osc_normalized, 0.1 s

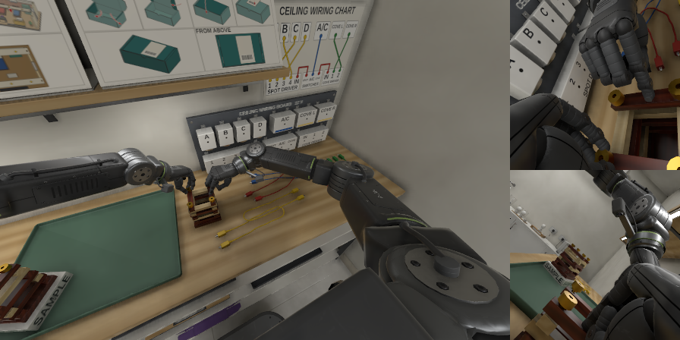R 517 -55 115, -4 60 -80, -5 80 60, 0, tips 17 37 67, 14 42 105, 5 37 62, -9 33 56, -18 32 50. L 559 16 123, 0 1 -100, -62 79 1, 7, tips 14 -28 104, 20 -48 105, 4 -46 105, -8 -35 48, -18 -35 43. Base. Head -25 44. Camera 123 -34 571, 65 -30 -69, -42 -91 0

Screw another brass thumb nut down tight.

[0.000, 0.000, 0.000, 0.000, 0.000, 0.000, 1.00, 0.000, 0.000, 0.000, 0.000, 0.000, 0.000, 0.000, 0.000, 0.000, 0.000, 0.000, 0.000, 0.000, 0.000, 0.000, -0.006, -0.002, -0.002, -0.015, -0.003, -0.085, 1.00, -0.006, -0.001, 0.000, 0.000, 0.000, 0.000, 0.000, 0.000, 0.000, 0.001, -0.011, -0.011, 0.000, 0.000, 0.000, 0.000, 0.000, 0.000, 0.000, 0.000]
